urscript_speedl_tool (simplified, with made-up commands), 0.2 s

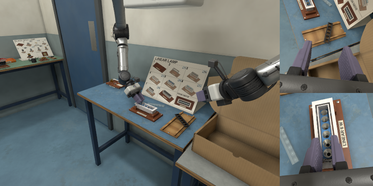R 0 452 862, 57 65 -50, -66 0 -75, 18. L 254 274 558, -28 57 77, 94 0 34, 50. Base. Camera 526, 0 42 91, 100 1 0

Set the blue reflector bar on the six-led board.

right: speedl(in_tool([-0.002, -0.004, -0.001, 0.00, 0.00, 0.00]), a=5)
right: rq_move(165)
left: speedl(in_tool([0.000, 0.000, 0.000, 0.00, 0.00, 0.00]), a=5)
left: rq_move(120)
set_base([0.000, 0.000, 0.00])
